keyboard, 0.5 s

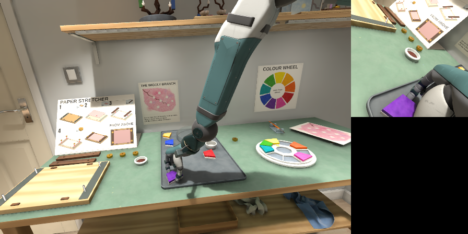R -34 383 495, -14 99 -10, -59 -1 81, 25, tips 15 19 124, 15 74 125, 7 44 68. Base. Camera 406, -2 31 95, 100 6 0

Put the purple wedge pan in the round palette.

> r6 w3 i4 q9 l5 x15 middle 0 1 -1
